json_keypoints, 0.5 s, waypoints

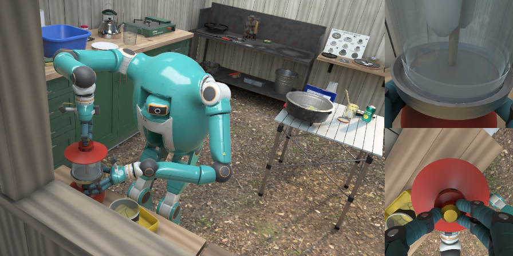R 524 -22 270, -1 0 -100, -75 -66 1, 18, tips 0 -18 145, 12 18 147, -12 18 147. L 522 -19 83, 62 -74 -26, -77 -64 -1, 76, tips 0 47 146, 12 -42 147, -12 -51 147. Base. Camera 1249 728 912, -79 -38 -48, -49 86 13
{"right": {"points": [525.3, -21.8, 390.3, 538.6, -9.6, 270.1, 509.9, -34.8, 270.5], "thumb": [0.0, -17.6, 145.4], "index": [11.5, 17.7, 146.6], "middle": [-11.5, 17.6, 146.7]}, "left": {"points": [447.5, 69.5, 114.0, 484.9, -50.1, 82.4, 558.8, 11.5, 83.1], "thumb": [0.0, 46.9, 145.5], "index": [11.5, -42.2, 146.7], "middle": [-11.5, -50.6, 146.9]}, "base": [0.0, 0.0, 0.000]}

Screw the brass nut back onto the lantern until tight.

{"right": {"points": [525.3, -22.7, 390.1, 535.6, -24.4, 270.1, 513.5, -20.3, 270.2], "thumb": [0.0, 6.3, 133.5], "index": [11.5, -1.0, 139.2], "middle": [-11.5, 0.8, 139.2]}, "left": {"points": [448.1, 70.3, 113.5, 491.0, -44.8, 82.2, 553.6, 7.5, 82.3], "thumb": [0.0, 21.3, 142.1], "index": [11.5, -21.4, 143.6], "middle": [-11.5, -33.4, 146.9]}, "base": [0.0, -0.1, 0.000]}
